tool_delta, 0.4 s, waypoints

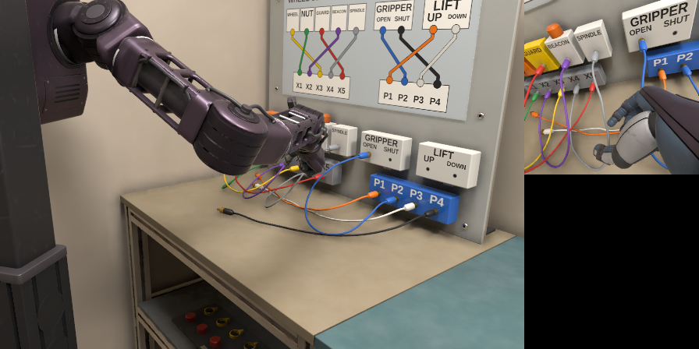R 80 273 1036, -50 59 64, 87 30 40, 16, tips 13 19 104, 12 60 105, 5 37 62, -8 34 56, -18 33 50. Base. Camera 408, 0 28 96, 100 -1 0

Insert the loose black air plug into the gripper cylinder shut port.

R454441563518478449501t500500500i500499500m500500500r500500500l500500500 B500500500
